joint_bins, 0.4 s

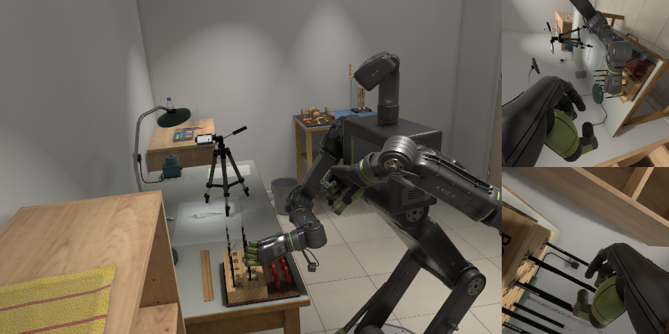R joints 37 4 -73 95 -43 -95 -3, 508 -26 149, 58 -78 -22, 80 60 -2, 9, tips 18 29 107, 18 64 108, 7 43 69, -10 41 60, -22 40 55. L joints 40 84 -7 122 126 -71 -81, 373 263 401, 65 -18 -74, 28 96 2, 10, tips 18 -29 106, 18 -64 108, 7 -44 74, -10 -40 66, -21 -39 60. Torso joints 412. Base. Camera 788 1033 837, -27 -90 -34, -94 32 -8

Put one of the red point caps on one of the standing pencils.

132 109 119 135 122 96 115 24 128 128 128 128 128 128 127 128 131 128 127 131 129 127 129 127 129 128 128 129 129 127 26 128 128 128 128 128 128 128 128 128 128 128 128 128 128 128 128 128 128 128
